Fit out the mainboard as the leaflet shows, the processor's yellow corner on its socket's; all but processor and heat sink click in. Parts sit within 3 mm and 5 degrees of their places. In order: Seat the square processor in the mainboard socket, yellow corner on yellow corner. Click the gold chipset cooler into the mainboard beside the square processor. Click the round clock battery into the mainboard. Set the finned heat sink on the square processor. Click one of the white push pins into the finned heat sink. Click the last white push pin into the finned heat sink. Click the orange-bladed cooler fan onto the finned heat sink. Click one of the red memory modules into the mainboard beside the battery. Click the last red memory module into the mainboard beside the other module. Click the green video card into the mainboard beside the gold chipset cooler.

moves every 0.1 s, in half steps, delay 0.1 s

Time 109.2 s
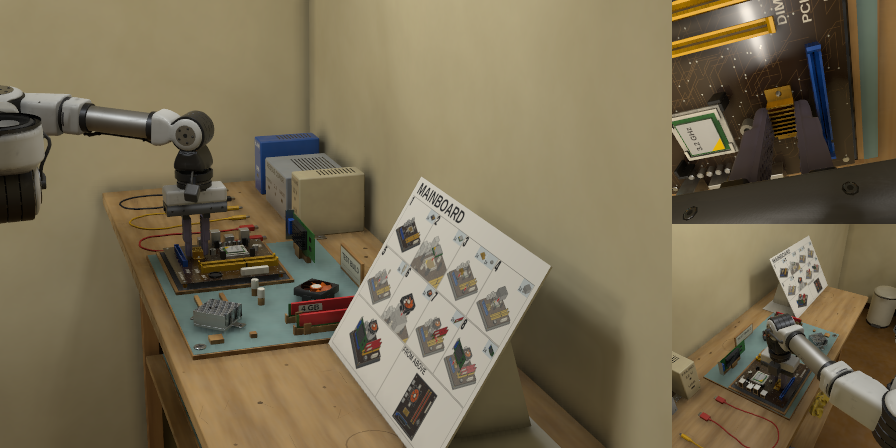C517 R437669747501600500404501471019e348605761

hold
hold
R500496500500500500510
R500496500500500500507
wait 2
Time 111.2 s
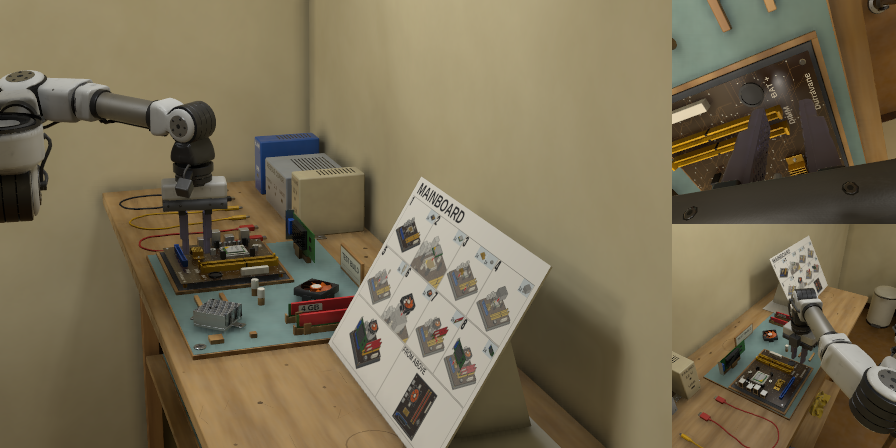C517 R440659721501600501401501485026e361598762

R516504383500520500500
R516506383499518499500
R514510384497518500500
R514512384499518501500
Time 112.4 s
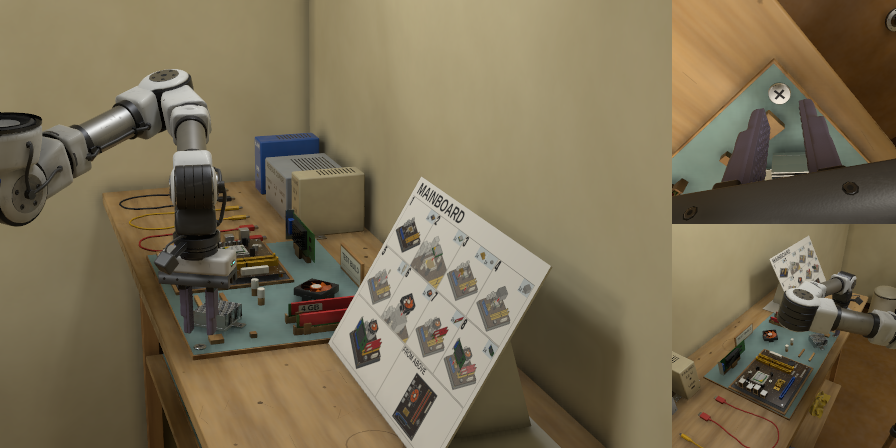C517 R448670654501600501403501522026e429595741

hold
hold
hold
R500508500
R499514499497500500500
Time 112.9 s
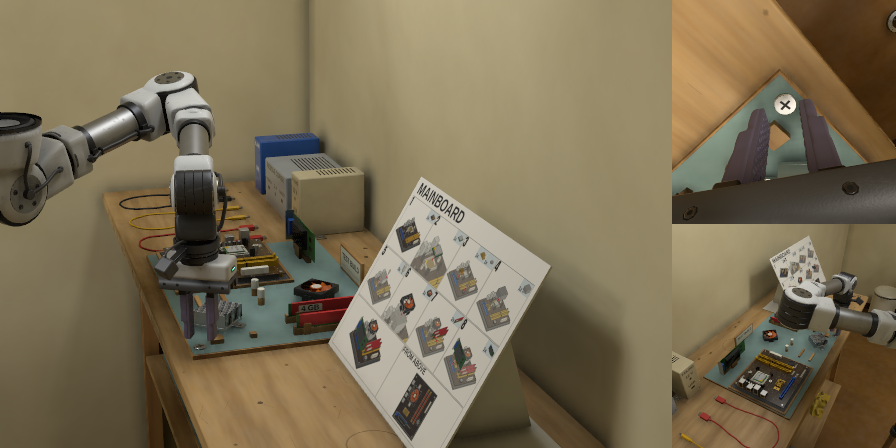C517 R448670653501600501403501523026e430595740

R499518499
R497516500
R497512500
R500508500
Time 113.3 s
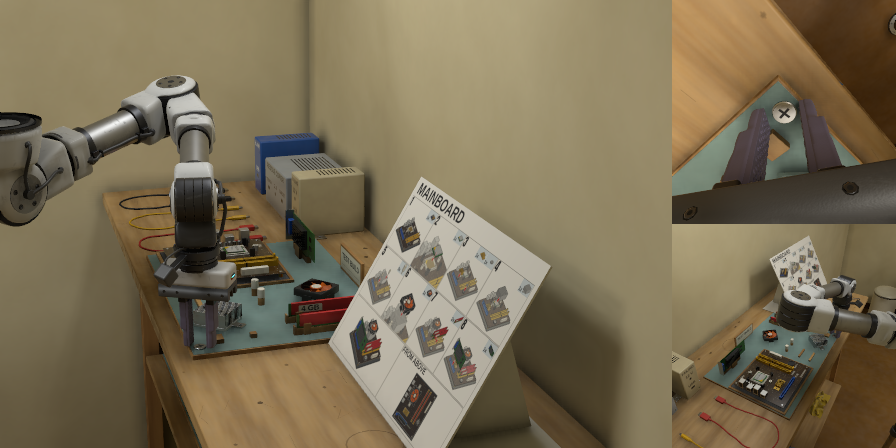C517 R448673653501600499403501523026e430597740

hold
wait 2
R500500500500500500497
hold
hold
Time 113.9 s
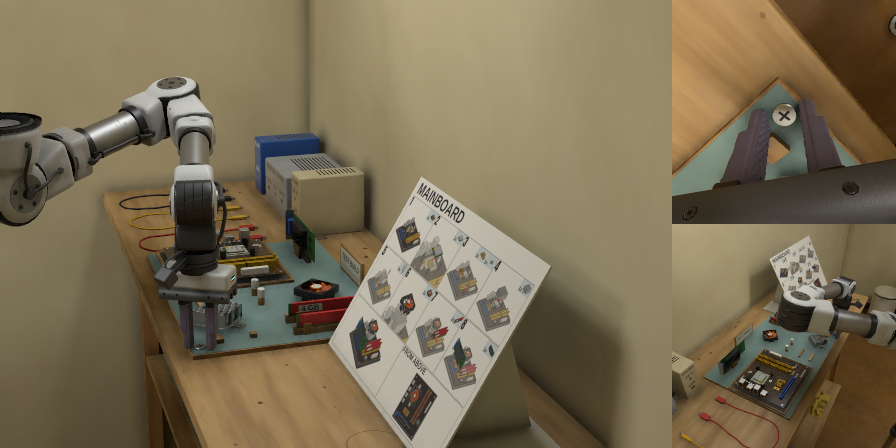C517 R448674653501600499403501523026e430598740

R500500500500500500497
hold
R500500500500500500497
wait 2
R500490500
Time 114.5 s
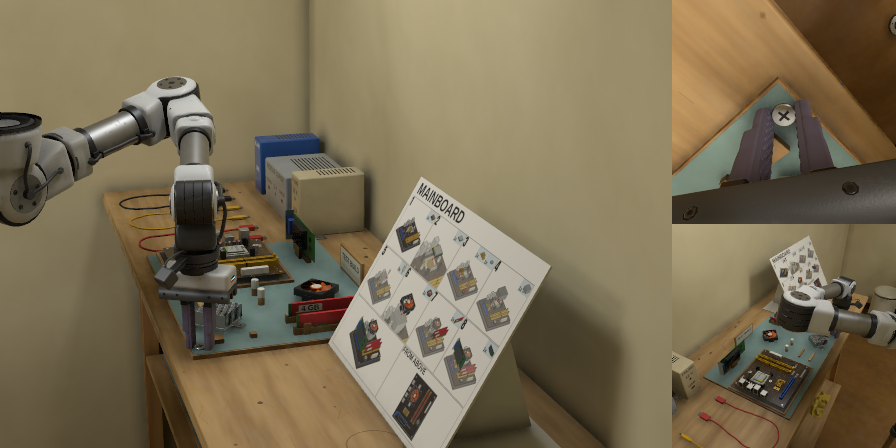C517 R448674653501600499403501523019e430598740

R499474501
R498460520500496500500
R499456550501490501500e446486540
R501460581500482500500
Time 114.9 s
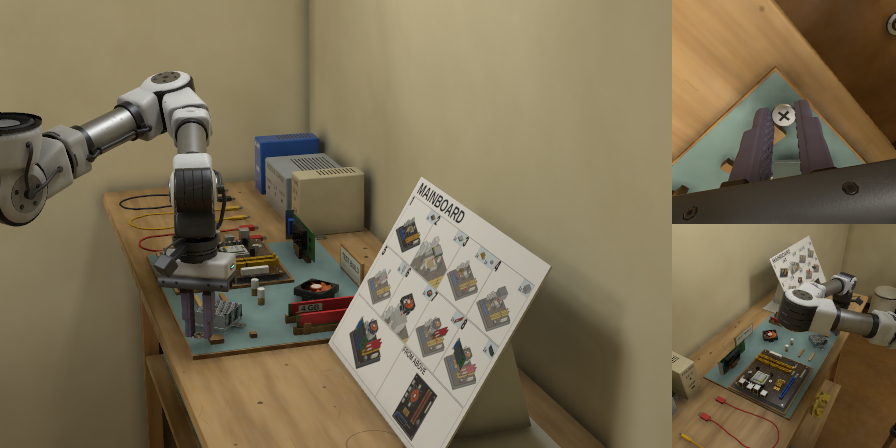C517 R448669655501600499402501521019e428596741

R500470599500478500500
R499480609500476500500
R499488609501476501500
R498494611501476501500
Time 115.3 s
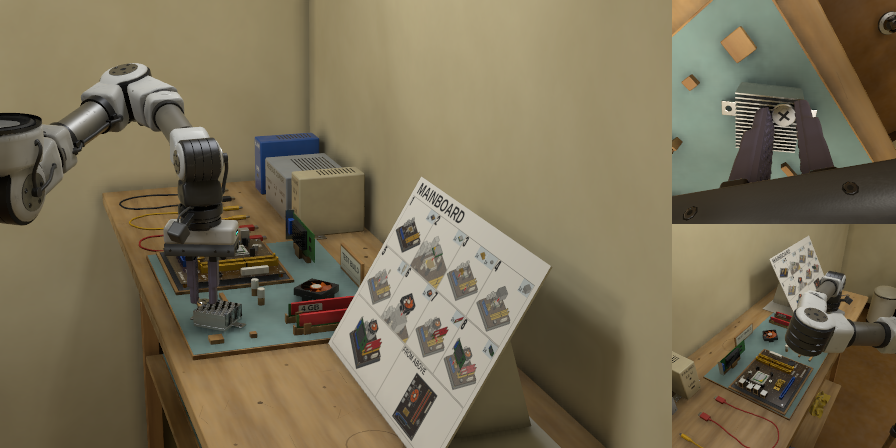C517 R448663672501600499400501508019e408594754

R500498612500476500500
R500502612500476500500
R501506610500476500500
R498512608501476501500
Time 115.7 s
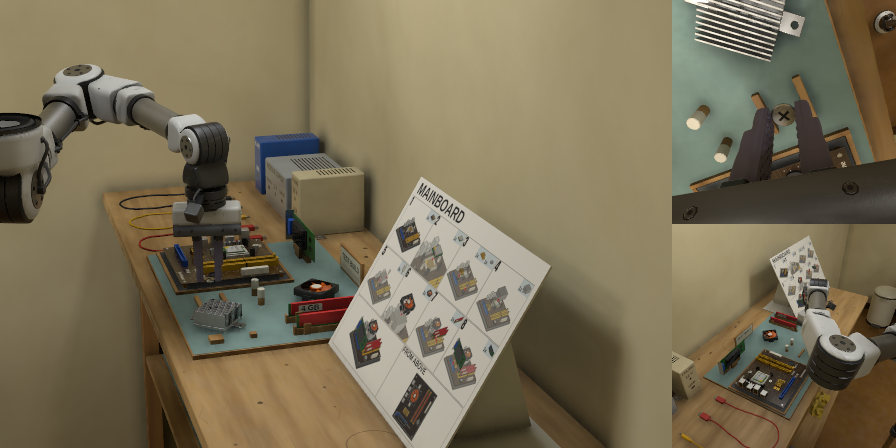C517 R448663698501600499401500489019e386596761

R499518606503476500500
R500520591501480499500
R500520567500486500500
R501514538500492500500
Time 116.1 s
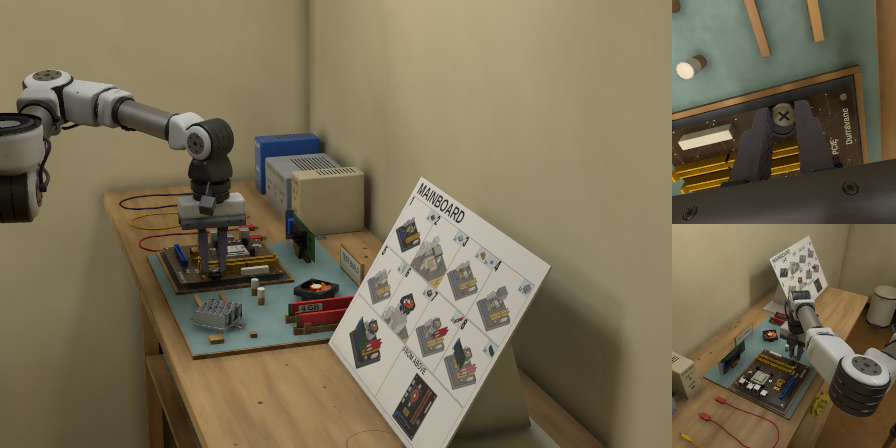C517 R448666716501600500403501475019e370599763

R501506517
hold
hold
hold
R501504499
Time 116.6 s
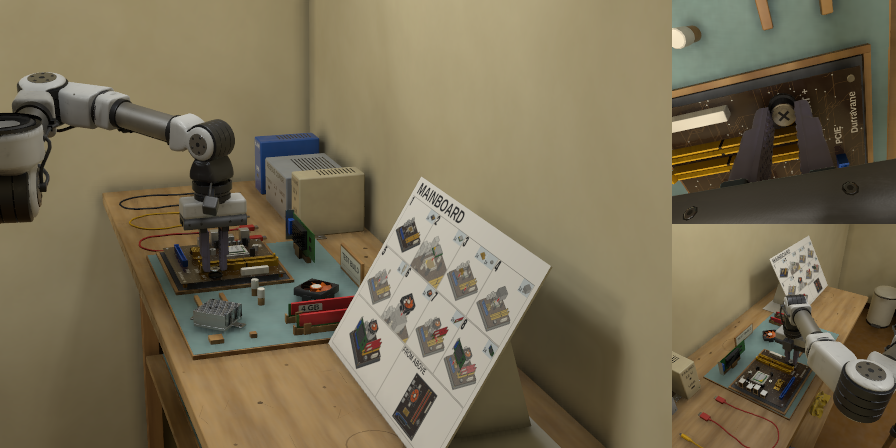C517 R448668722501600500404501472019e367600763

R501506499
R501506499500498500500
R501506499
R500506500
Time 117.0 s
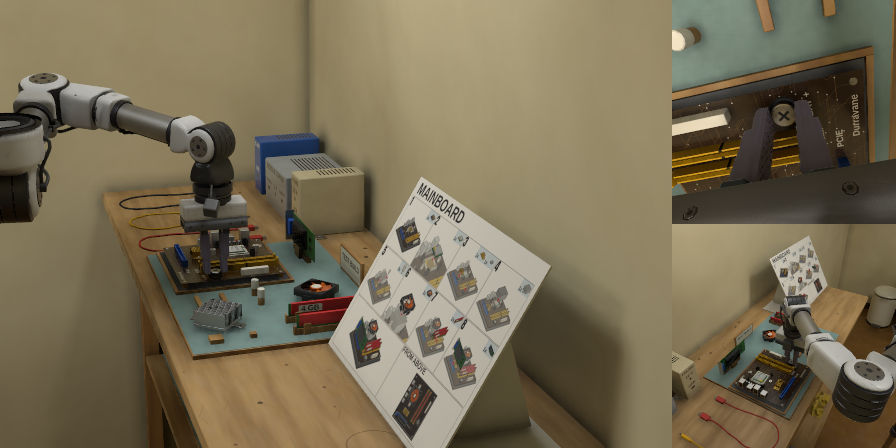C517 R448669721501600500404501471019e368600763

R500506500
R500504500
hold
hold
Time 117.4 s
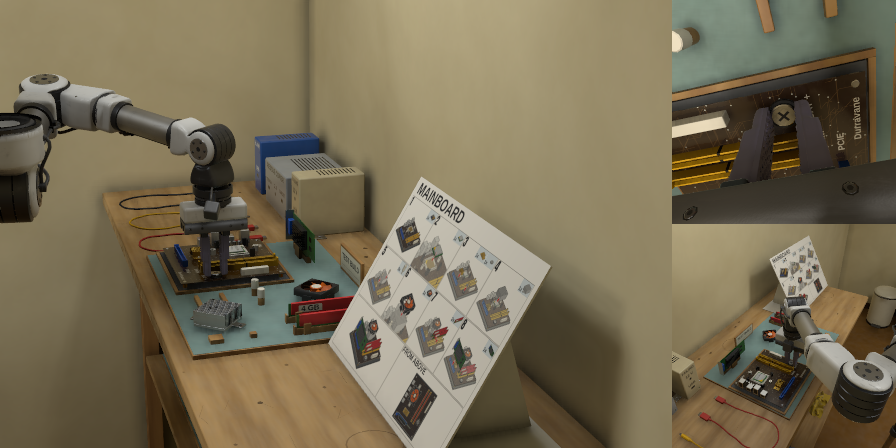C517 R448670721501600500404501471019e368601763

R500502500500500500505
hold
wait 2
R500498500
R500494500
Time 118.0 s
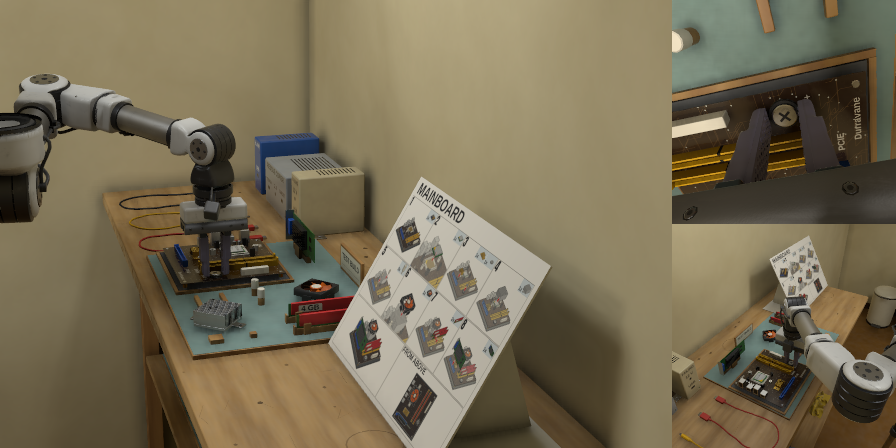C517 R448670721501600500404501471024e368601763

R500492500
hold
R500498500
hold
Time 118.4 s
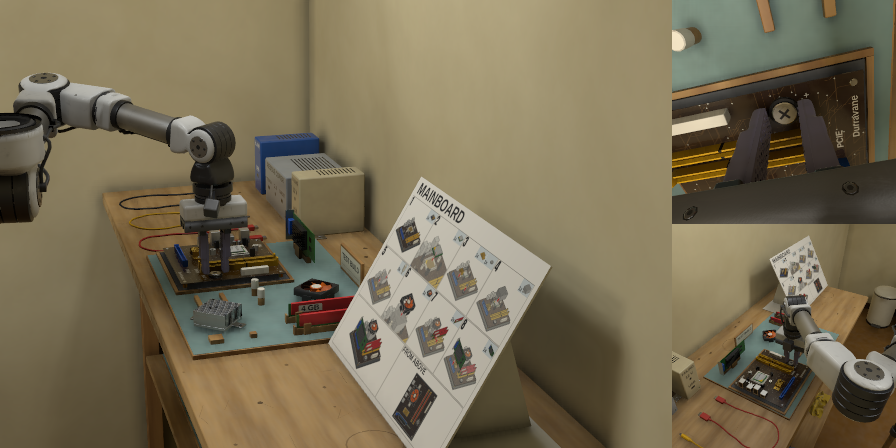C517 R448668721501600500404501471024e368600763

hold
R500500500500500500476
hold
hold
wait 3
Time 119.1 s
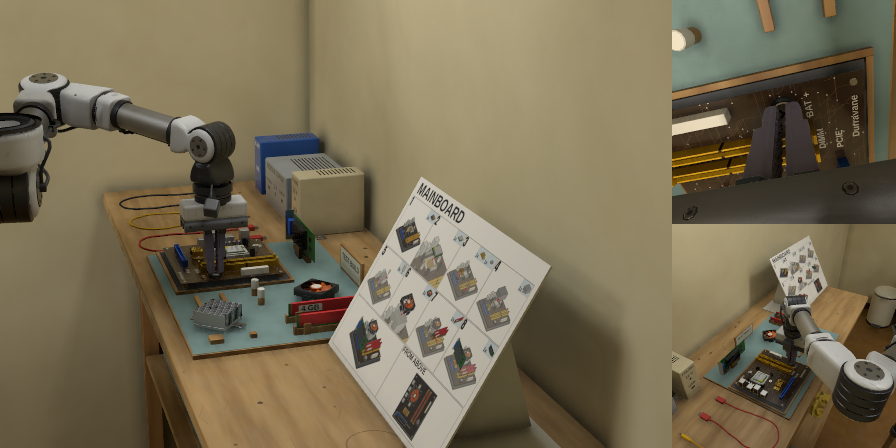C517 R448668721501600500404501471000e368600763

R500504500
R500510500
R500518500
R500526500
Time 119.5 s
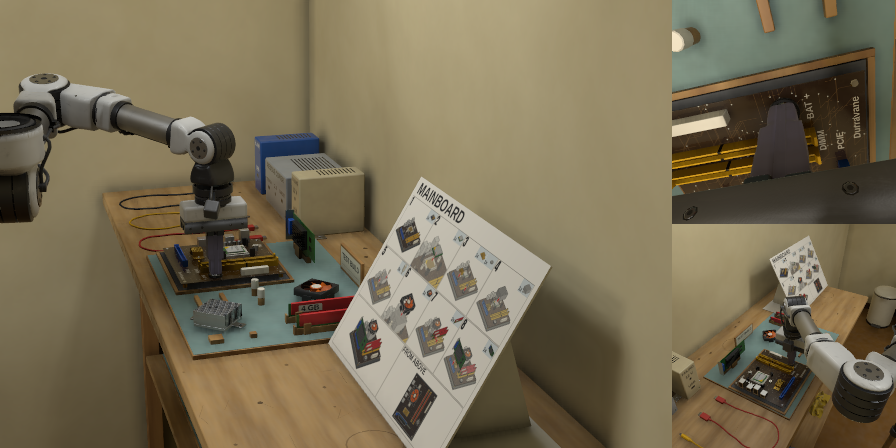C517 R448669721501600500404501471000e368600763

R500532500
R500534500
R500530500
R500518500
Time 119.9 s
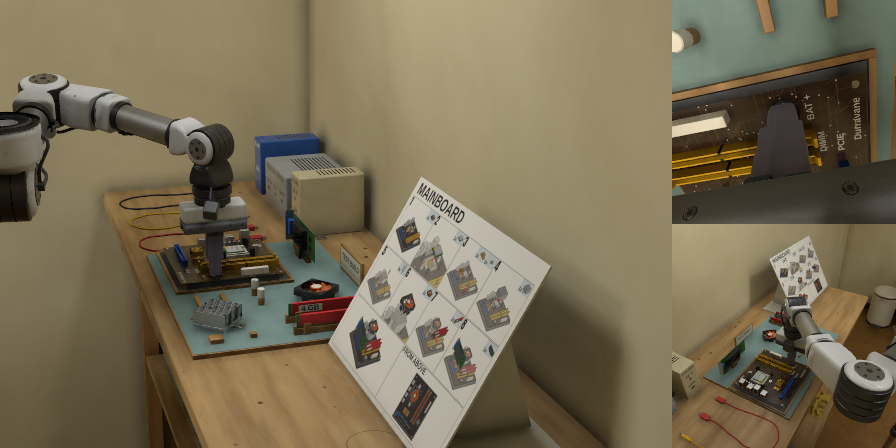C517 R448669721502600500404502471000e368601763

R500510500
R500506500
R500502500
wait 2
R500484500500500500540
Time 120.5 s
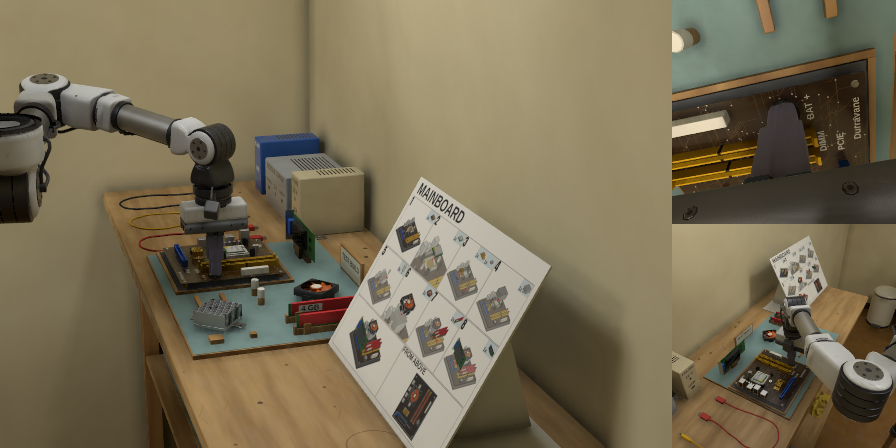C517 R448669721501600500404501471000e368600763

R500468494500498500540
R501462474500486500540
R505470449500472500540
R511480419500456500540
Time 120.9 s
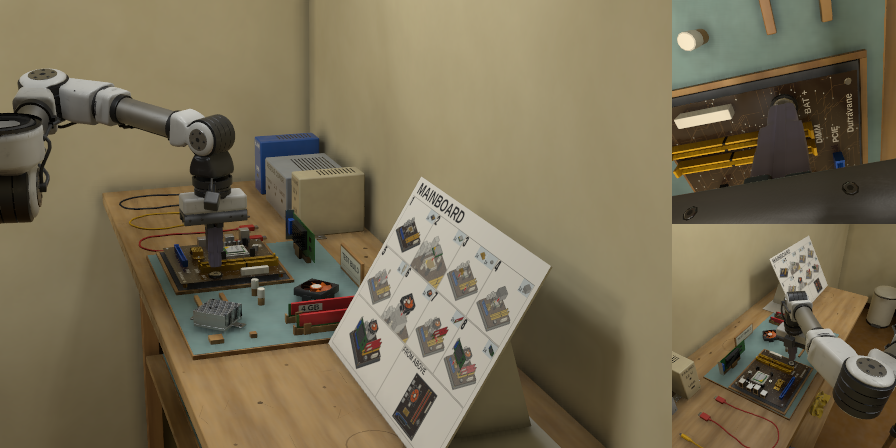C517 R448665720501600500405501469000e369598763

R512490396500444500540
R513498383500438500535
R513504383500434500500
R513510389499436499500e603474468
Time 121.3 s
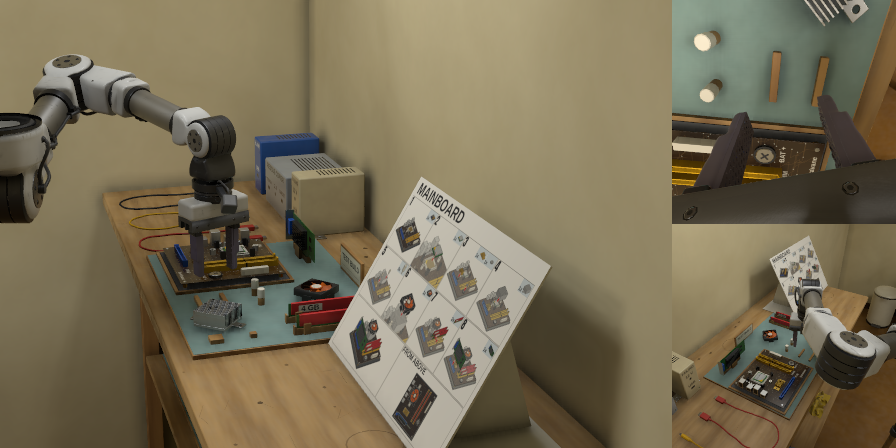C517 R451662700501600500423501436061e384591760

R512514399499442499500e598480464
R508516422500456500500e582496471
R507514447500470500500e558514482
R503508473500484500500e531522495
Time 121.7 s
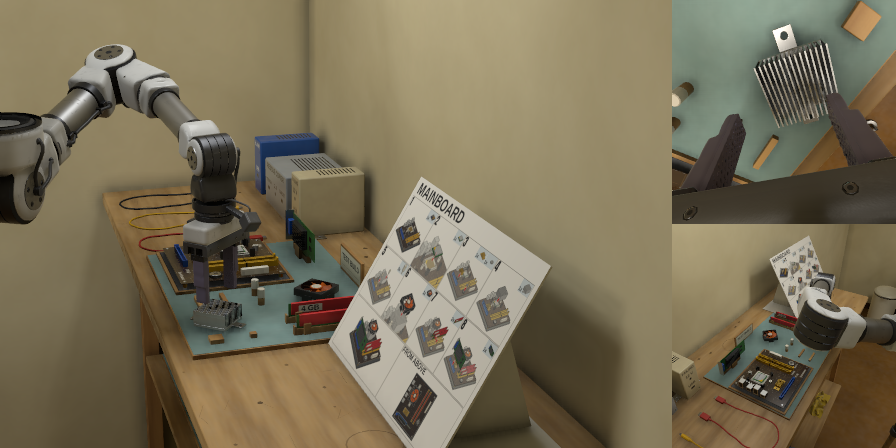C517 R453664681501600500451500413067e404586753

Re510512501
hold
hold
R501512501499500499500
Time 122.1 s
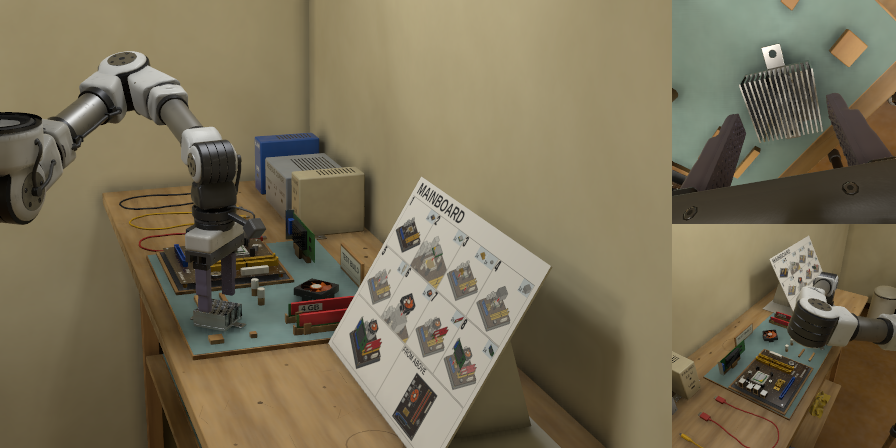C517 R453665676500600500460500409067e408589752

R503524500
R501528499
R500524500
R500518500
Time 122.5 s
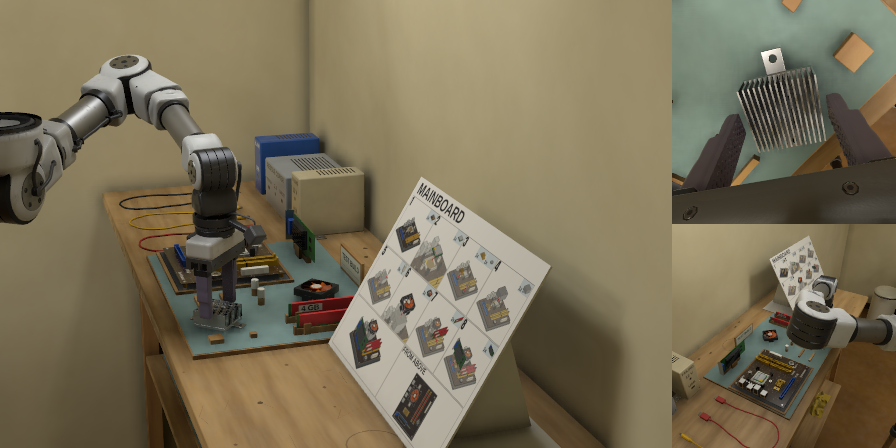C517 R453669676501600500460500409067e408591753

R500512500
R500506500
hold
hold
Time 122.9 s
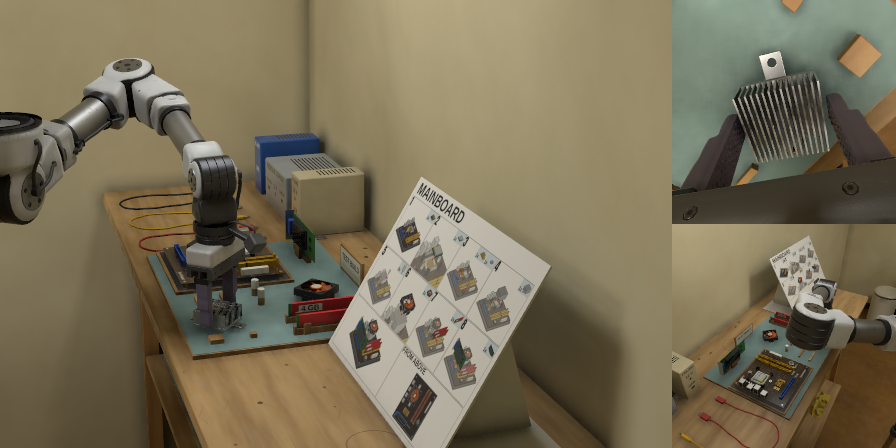C517 R453671676501600500459500409067e409592753

hold
R500500500499500501493
hold
R500500500500500500500
R500500500500500500493
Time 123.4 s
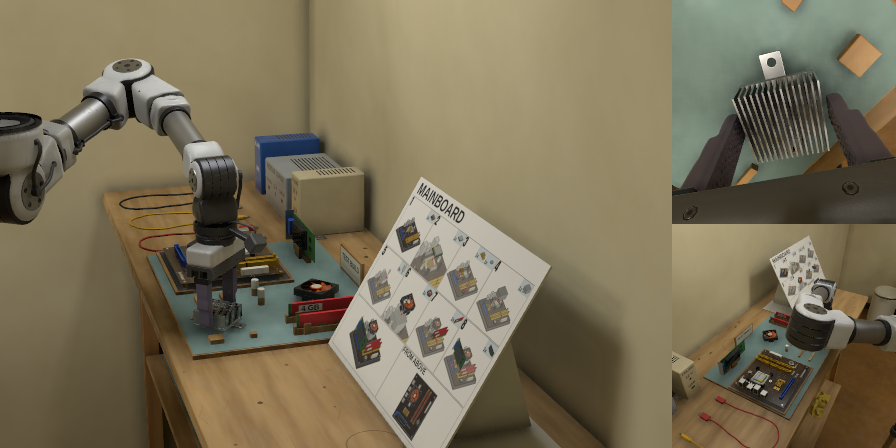C517 R453671676500600499460499409067e409592753

hold
R500500500500500500493
hold
hold
R500492506500498500500
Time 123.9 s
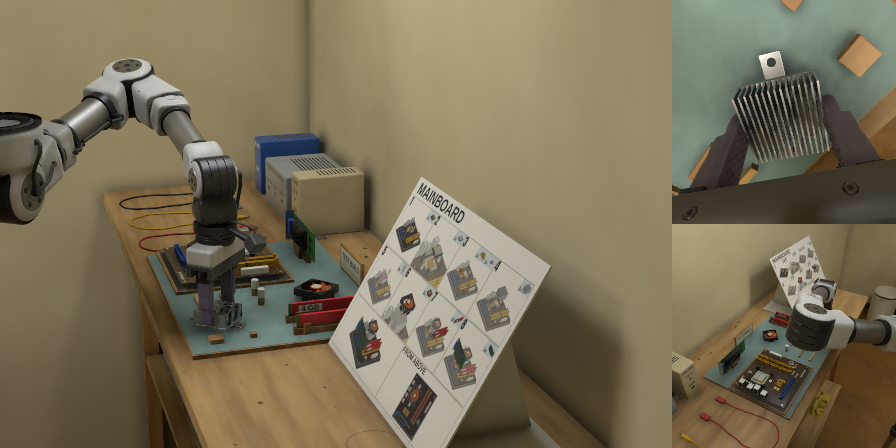C517 R453671676501600499459500409057e409592753

R500476516500496500500
R501464541500490500500
R500460572500480500500
R500464599500474500500
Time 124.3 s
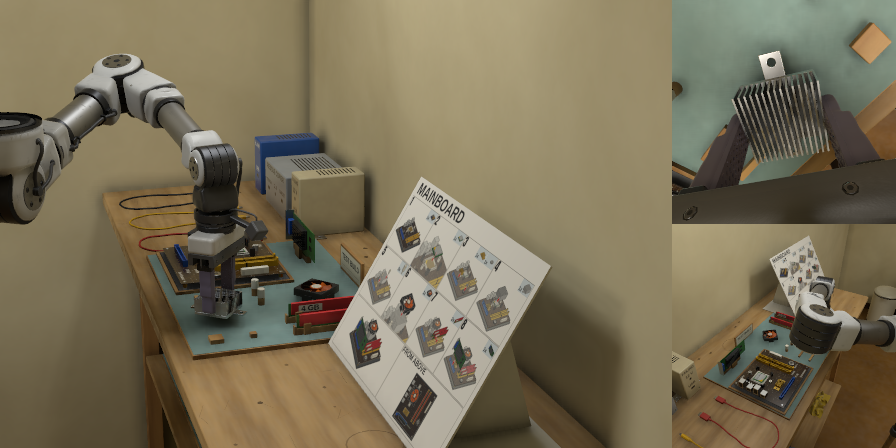C517 R453668679501600499462500407057e404590754

R500472612500470500500
R501480616500470500500
R501484616501470501500
R501488616501470501500
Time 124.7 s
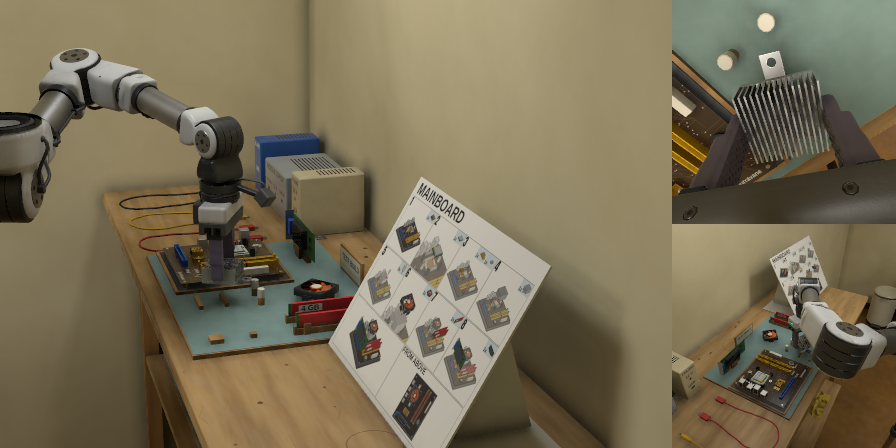C517 R454661704501600499484499401057e385589759

R501492616500468500500
R500496618500468500500
R501500619503468500500
R501504616503470500500
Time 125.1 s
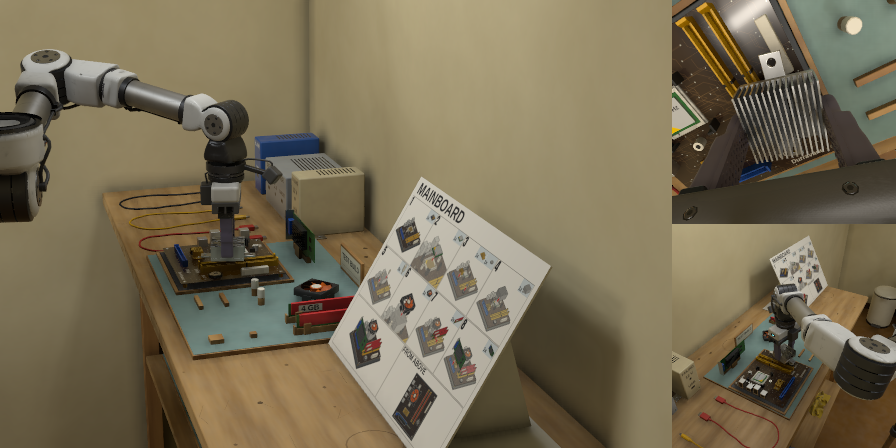C517 R454660728501600499506499400057e371589761

R502508612500470500500
R502510598500474500500
R502512574500480500500
R501510544501488499500
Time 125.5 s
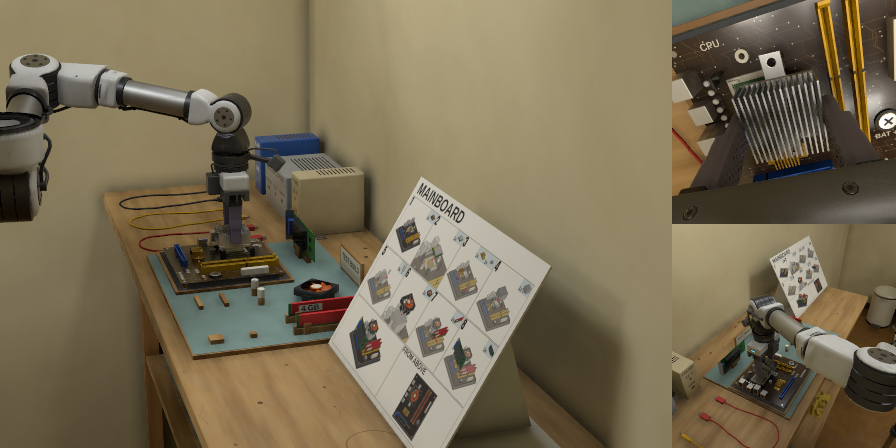C517 R454662750500600499526499403057e365591761

hold
hold
hold
R500498500
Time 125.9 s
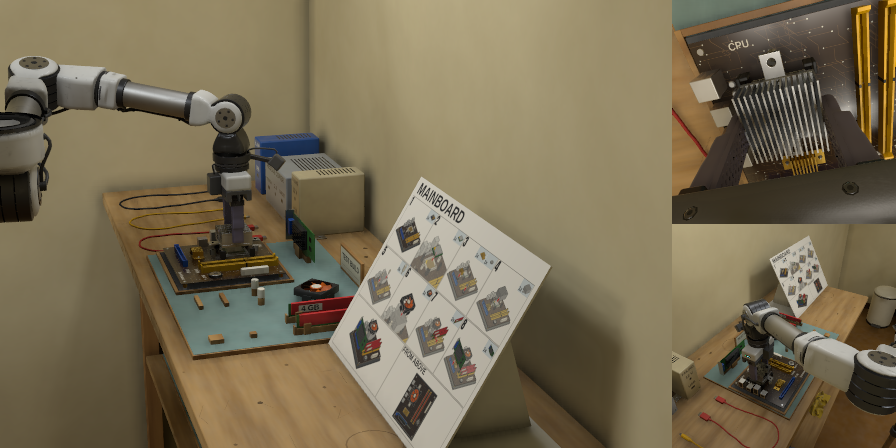C517 R454663753501600500529499404057e364592761

hold
R500500500
R501504499
R501506499
R500504500
R500504500
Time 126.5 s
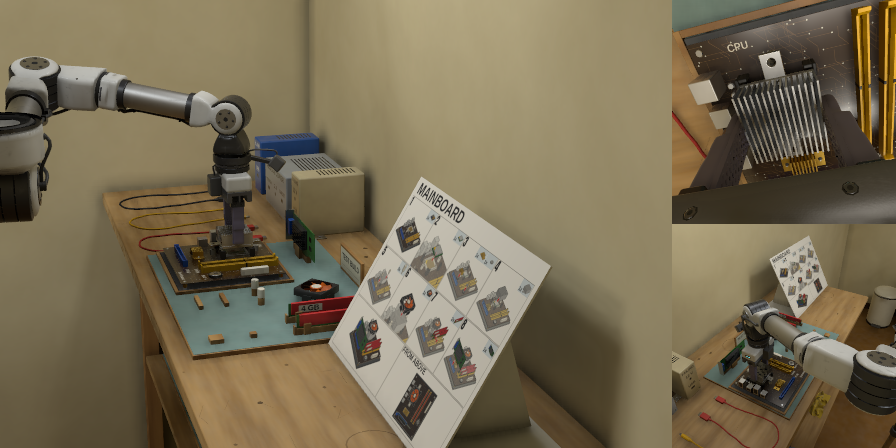C517 R455664753501600500529499404057e364593761

R500506500
R500508500
R500508500
hold
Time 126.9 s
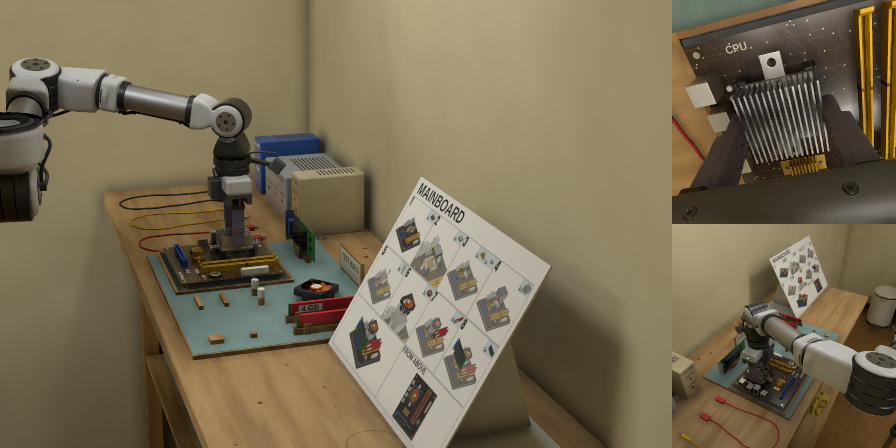C517 R455665753501600500529499404057e364593762

R500502500
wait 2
R500502500500500500510
R500502500501500501508
hold
R500500500500500500500
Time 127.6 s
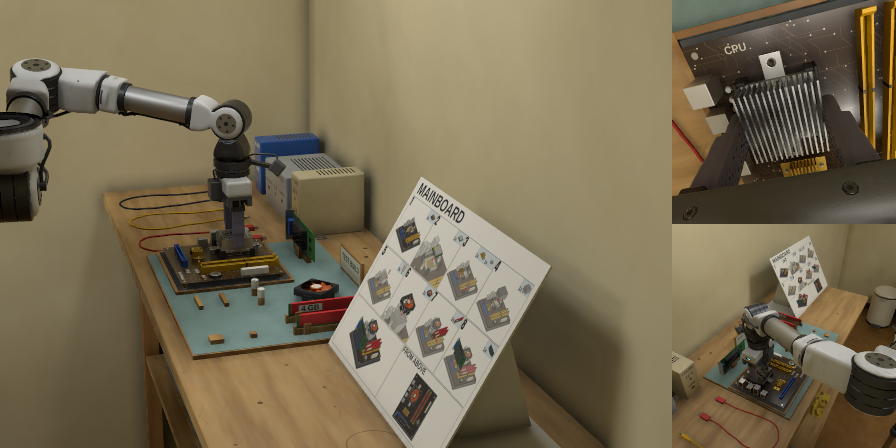C517 R455666753501600500529500404057e365593762

R500496500
R500488500
R500480500
R499474501
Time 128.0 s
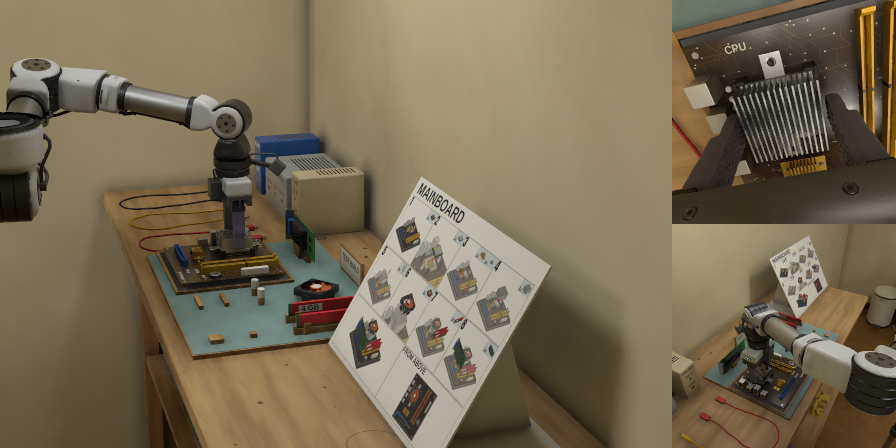C517 R455665753501600500529500404065e365593762

R499474501
R500480500
R501490499
R500496500
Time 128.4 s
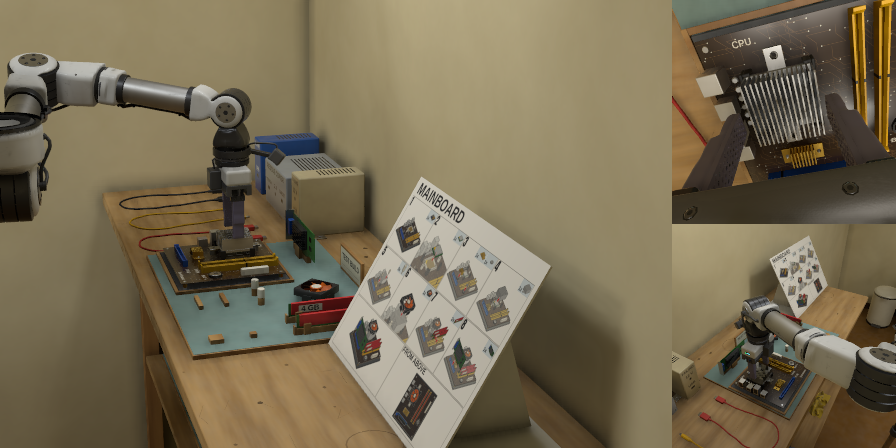C517 R454660753501600500529500404065e364591761

hold
hold
hold
R500484500500500500493
R501468496
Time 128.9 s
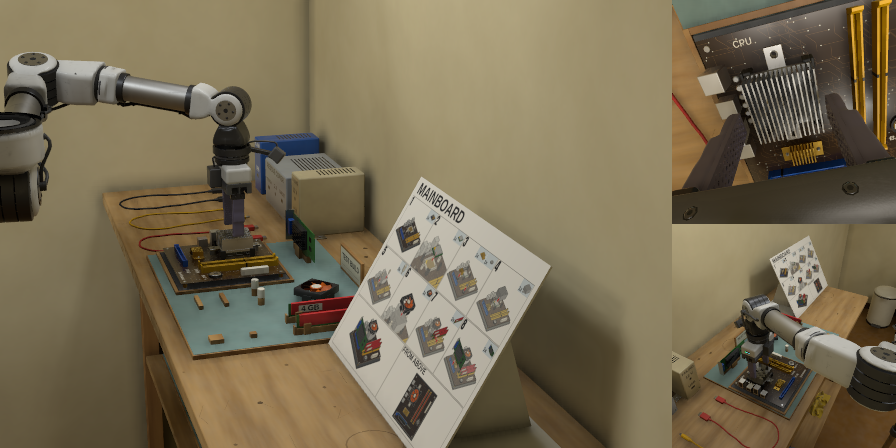C517 R454659753501600500529500404065e364591761

R506464476
R511474451500500500493
R521488422
R526498405500500500493
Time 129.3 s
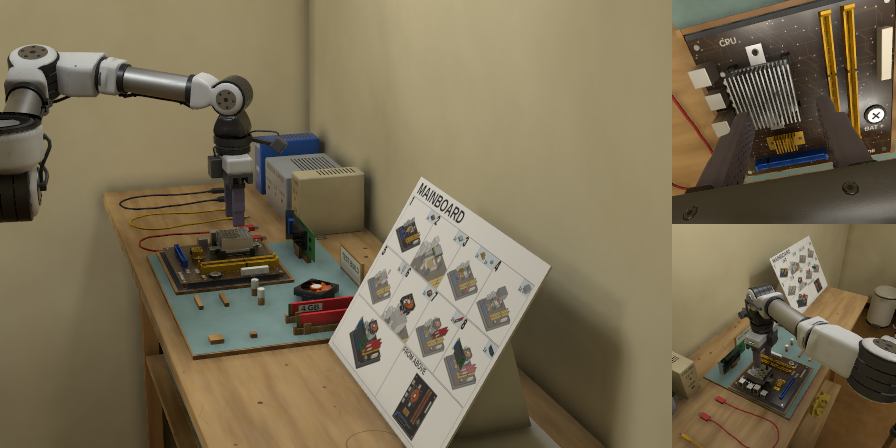C517 R455654749501600500529500404051e365587760

R528506394e557498499
R528512394500500500493e563528508
R529518395e568534507
R528524399500500500493e574520498
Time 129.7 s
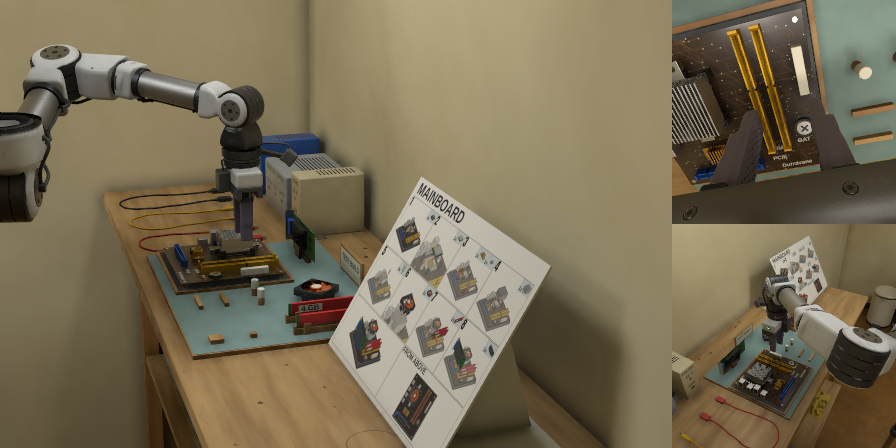C517 R462655725501600500529500404037e376587760

R523530411
R517538430500500500494
R510548461
R505552486
